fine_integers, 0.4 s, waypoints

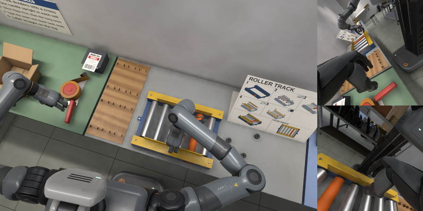R 359 -208 139, -1 -4 -100, -98 22 0, 38, tips 16 20 123, 26 74 125, 6 74 125, -13 40 66. L 400 382 210, 1 0 -100, 0 100 0, 43, tips 17 -17 124, 26 -76 125, 6 -76 125, -13 -40 66. Base. Camera 121 -177 1221, 35 8 -93, 21 -98 -1
35878,-20794,13942,19419,-24337,368,3807,1634,1969,12346,2602,7427,12493,560,7425,12497,-1312,4039,6646,40006,38247,20965,60,31365,63,4301,1676,-1685,12351,2622,-7637,12459,560,-7635,12483,-1313,-4041,6634,0,0,0

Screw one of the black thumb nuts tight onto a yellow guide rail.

38153,-26938,15326,12742,-28537,348,3833,1642,1920,12348,2616,7373,12491,560,7374,12494,-1314,4041,6658,39982,38185,21017,61,31360,73,4287,1678,-1693,12351,2611,-7621,12456,560,-7630,12487,-1327,-4032,6605,-3,0,-5
